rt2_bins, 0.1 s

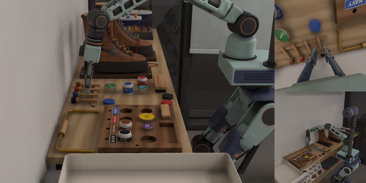R 689 207 70, 17 0 -98, 0 100 0, 26. Base. Camera 536 1825 687, -3 -93 -37, -100 3 1

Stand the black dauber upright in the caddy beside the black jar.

0 128 128 122 128 128 128 207 128 128 128
